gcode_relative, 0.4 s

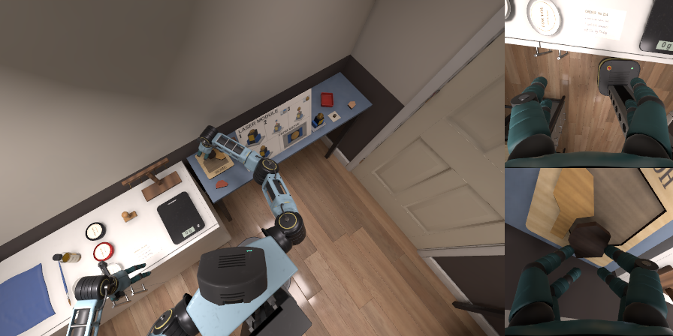R 656 -217 48, 24 15 -96, -53 85 0, 41, tips 19 -28 131, 19 29 131, -19 20 130, -19 -20 130. L 309 336 213, 0 0 -100, 0 -100 0, 112, tips 19 66 131, 19 -66 131, -19 -66 131, -19 66 131. Base. Camera 72 -70 1206, 28 -23 -93, -63 -77 0

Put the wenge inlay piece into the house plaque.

T1 G91 G1 X-0.1 Y-1.2 Z-7.3 A-0.8 B0.7 C0.0 S25.9
